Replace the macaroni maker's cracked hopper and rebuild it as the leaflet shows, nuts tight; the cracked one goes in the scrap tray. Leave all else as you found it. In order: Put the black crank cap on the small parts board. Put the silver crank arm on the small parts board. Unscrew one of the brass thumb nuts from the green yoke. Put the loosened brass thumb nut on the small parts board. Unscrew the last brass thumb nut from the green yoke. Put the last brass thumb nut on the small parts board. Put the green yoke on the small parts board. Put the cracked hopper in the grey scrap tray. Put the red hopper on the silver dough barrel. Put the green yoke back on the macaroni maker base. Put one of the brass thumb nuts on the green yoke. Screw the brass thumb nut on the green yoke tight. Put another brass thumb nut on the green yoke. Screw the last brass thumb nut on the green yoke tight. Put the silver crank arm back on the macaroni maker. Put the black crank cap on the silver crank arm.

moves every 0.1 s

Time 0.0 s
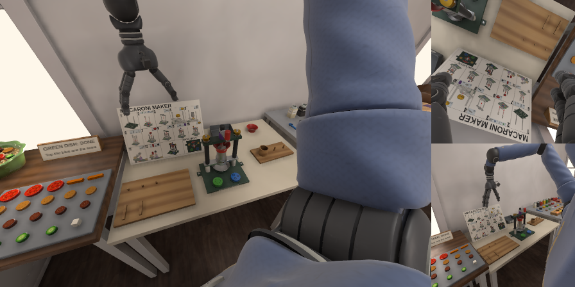C539 R441555378501600500419500441152t500408677i515590678m485590678e550452363 E464539

R500499498t500501500i500499500m500499500
R497499494500499500500t500509500i500491500m500491500
R493499488500498500500t500512500i500488500m500488500
R486499477500496500500t500511500i500489500m500489500
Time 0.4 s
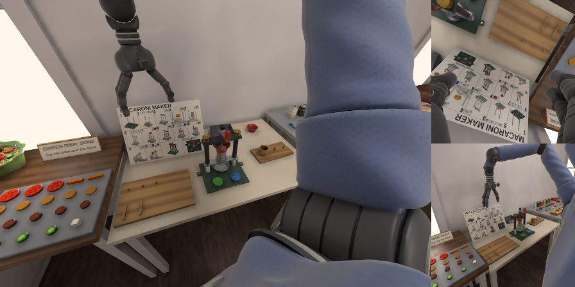C539 R439555375501600499420500440140t500418677i515580679m485580679e549452362 E464539

R480501467500493500500t500509499i500490499m500490499
R476502462501492500500t500507499i500489499m500489499e480496496
R476503462500492501500t500506500i500489500m500489500e479496495
R481503468500494501500t500506500i500488500m500488500
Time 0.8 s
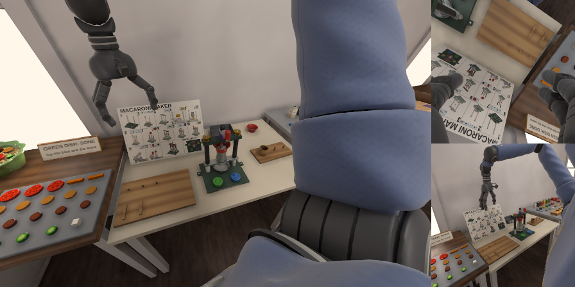C539 R429556360501600500428501431119t500427677i515568678m485568678e540450360 E464539

R488505478500496501500t500507500i500488500m500488500
R493503488499497501500t500508500i500488500m500488500
R497501495t500508500i500488500m500488500
Rt500509500i500488500m500488500
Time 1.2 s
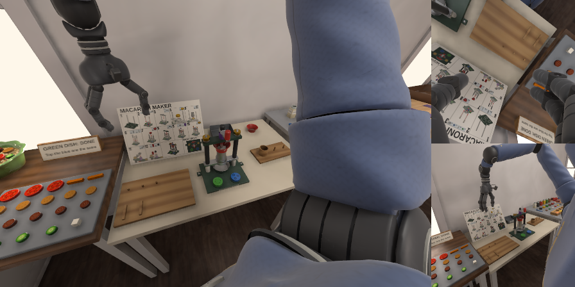C539 R426558356500600500430500429095t500436677i515553678m485553678e537450361 E464539

Rt500509500i500488500m500488500
Rt500509500i500488500m500488500
Rt500509500i500488500m500488500
Rt500509500i500488500m500488500
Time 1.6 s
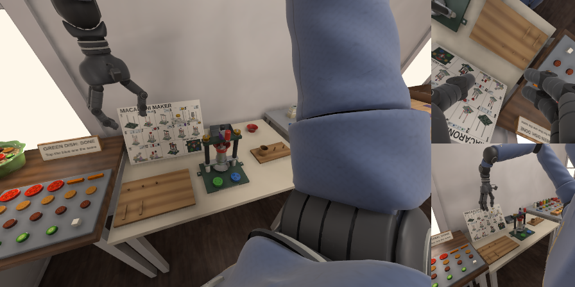C539 R426558356500600500430500429071t500446677i515540678m485540678e537450361 E464539

R500498498t500511500i500488500m500488500
R500498497t500512500i500490500m500490500
Rt500512500i500495500m500495500
Rt500512500i500496500m500496500
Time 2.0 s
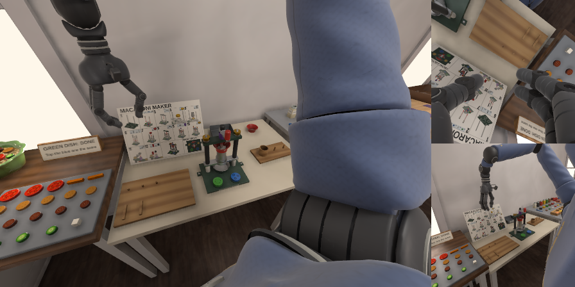C539 R426557356500600500430499429047t500460677i515529678m485529678e537450361 E464539

Rt500512500i500498500m500498500
Rt500506499i500494499m500494499
Rt500503500i500499500m500499500 B500500497
Rt500508498i500495499m500495499 B500500487
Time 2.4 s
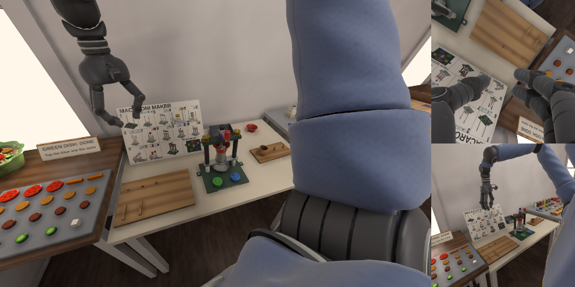C539 R426557356500600500430500429035t500468676i515526678m485526678e537450361 E464539

Rt500520494i500487496m500487496 B500500472
Rt500502500i500499500m500499500 B500500458
Ri500505501m500505501 B500500446
B500500436
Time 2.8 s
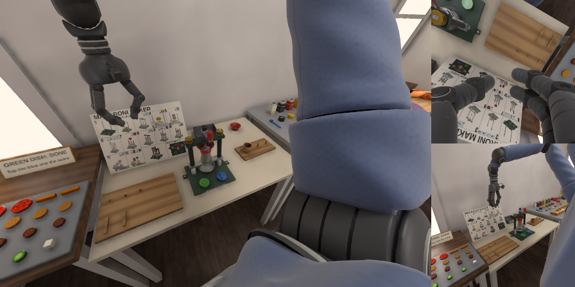C539 R427557356500600500430500429028t500474676i515524677m485524677e534450361 E464539

B500500429
B500500426
B500500427
B500500430
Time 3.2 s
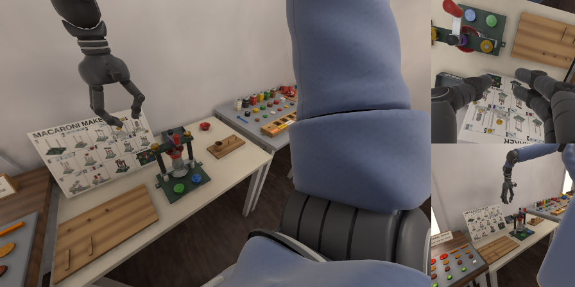C539 R426557355500600499430499429033t500471676i515527678m485527678e533450361 E464539

B500500436
B500500445
B500500457
B500500471
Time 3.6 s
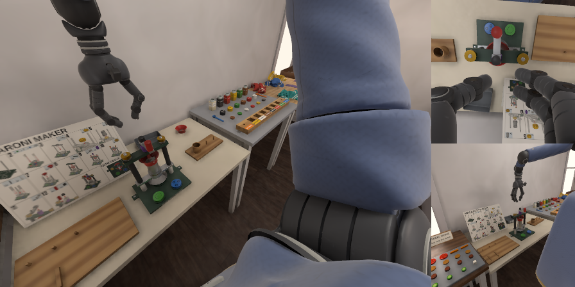C539 R426557356499600499430499429033t500471676i515527678m485527678e535450361 E464539

B500500487
hold
hold
hold
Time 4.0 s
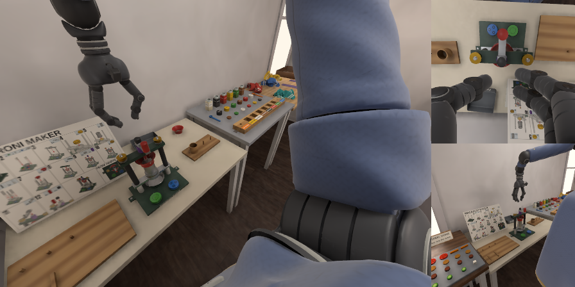C539 R426557356500600500430499429033t500471676i515527678m485527678e537450361 E464539

hold
E505500
E526501
E558503
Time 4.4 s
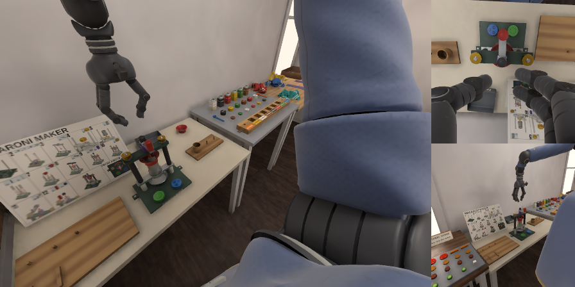C540 R433557359500600500426499433033t500471676i515527678m485527678e544450359 E467540

E592505
E616506
E625507
E615506
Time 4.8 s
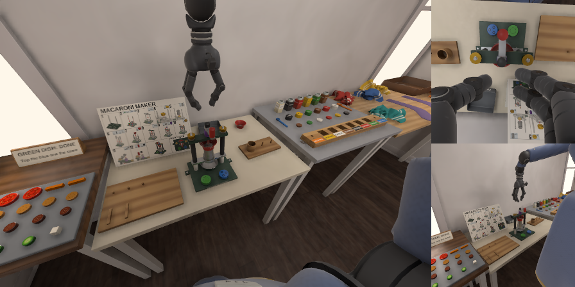C541 R500557375499600500404499474033t500471676i515527678m485527678e598450324 E494541

E589505
hold
hold
hold
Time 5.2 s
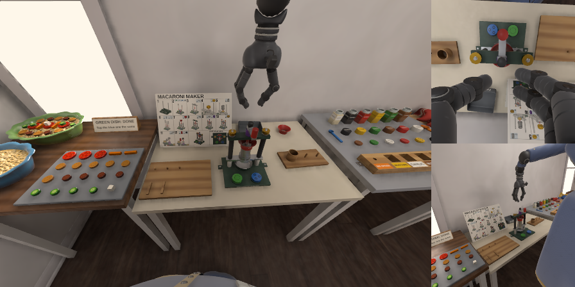C542 R534557371499600500400499497033t500471676i515527678m485527678e617449298 E508542

hold
hold
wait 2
R500504497500493500500
R502511494500486501500
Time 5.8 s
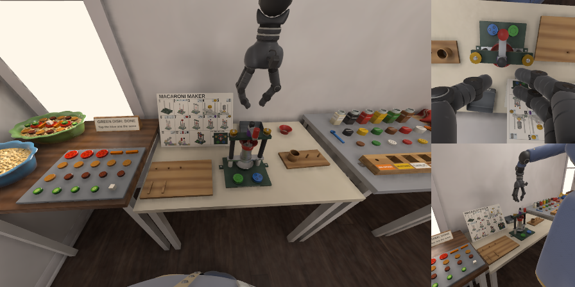C542 R535557370499600500400499494033t500471676i515527678m485527678e618450297 E508542

R503520493499477501500
R503526494499470502500e508509505
R500526497500470502500
R499522497500476502500
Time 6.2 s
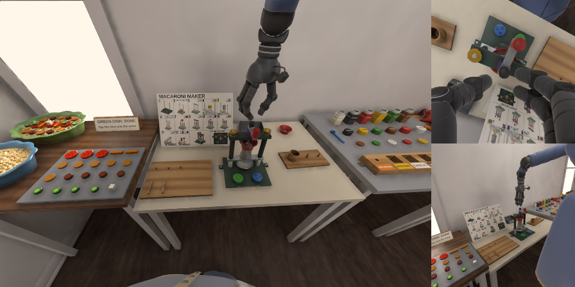C542 R536568368497600498410496456033t500471676i515527678m485527678e621453299 E508542

R499519498500487501500
R499517499t500503500i500496500m500496500
R499513499t500511500i500489500m500489500
R499510499500500500500t500504500i500495500m500495500
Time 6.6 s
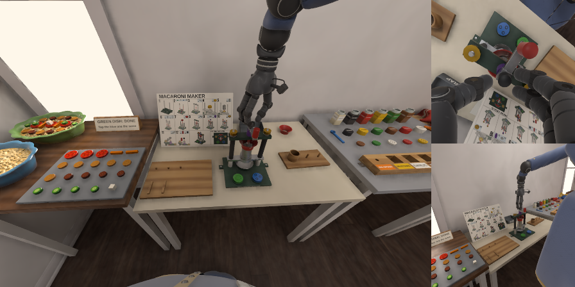C542 R536575368496600497416496446027t500474676i515524678m485524678e623456302 E508542

Rt500504500i500495500m500495500
Rt500504500i500495500m500495500
Rt500504500
Rt500504500i500495500m500495500
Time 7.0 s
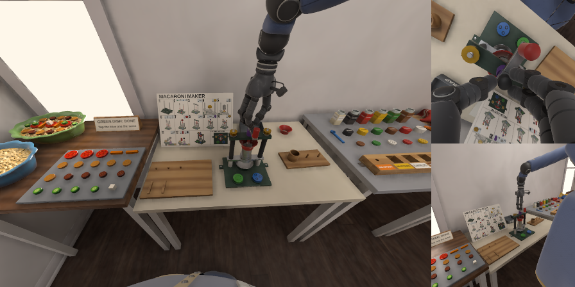C542 R536577368496600497416495446014t500480676i515517678m485517678e623457303 E508542

Rt500499500i500495500m500499500
Ri500495500
Rt500516493i500489495m500488495
Rt500532484i500479489m500476489
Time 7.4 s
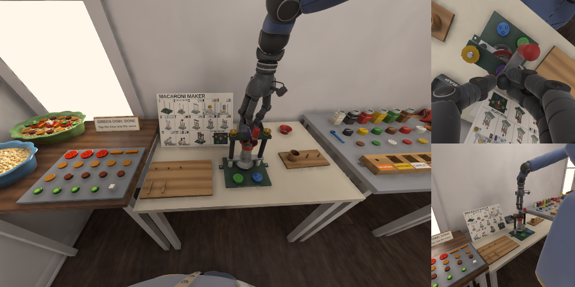C542 R536577368496600497416495446011t500480676i515513678m485515678e623457303 E508542

Rt500532484i500479489m500476489
Rt500529485i500478490
Ri500478489
Rt500529485i500477489m500476489
Rt500529484m500475488
Rt500530483i500476488
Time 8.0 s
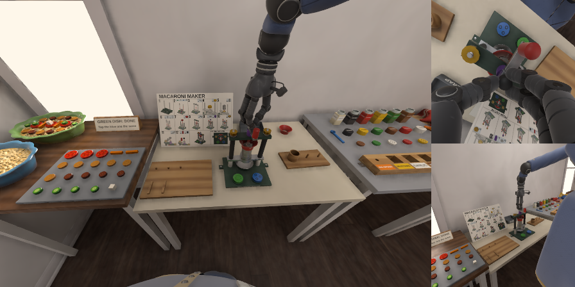C542 R536577368496600497416495446007t500484675i515513677m485514677e623457303 E508542

Rt500531483i500475488m500474488
Rt500532482i500475487m500473487
Ri500474487
Rt500533481i500473486m500472486
Rt500534480
Ri500472485m500471485
Rt500535479
Ri500471484m500470484
R499497499t500536478i500470484m500469484e499498498
R499493499t500537477m500468483
